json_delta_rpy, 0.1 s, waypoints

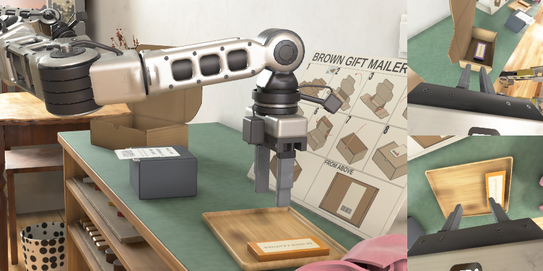R 237 -677 79, 0 1 -100, -39 -92 -1, 60. L 464 149 177, 15 -77 -62, -99 -14 -7, 20. Base. Camera -436 -1244 340, 67 71 -20, 73 -68 1

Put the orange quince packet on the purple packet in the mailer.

{"right": {"position": {"x": -22.3, "y": -47.9, "z": -15.6}, "rotation": {"roll": -0.6, "pitch": 0.3, "yaw": -4.3}}, "left": {"position": {"x": 0.0, "y": -0.1, "z": -0.3}, "rotation": {"roll": 0.1, "pitch": -0.2, "yaw": -0.2}}, "base": {"forward": 0.3, "left": 0.0, "turn_left": 0.0}}
